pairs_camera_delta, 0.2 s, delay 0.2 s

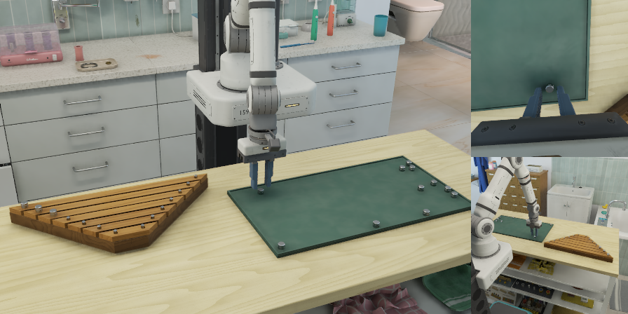R 64 64 1449, 0 89 45, -94 16 -32, 26. Base. Camera 746, 1 -89 -45

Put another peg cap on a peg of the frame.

position x=+0 y=+14 z=+7 rotation rx=-0.1 ry=+0.0 rz=-0.1
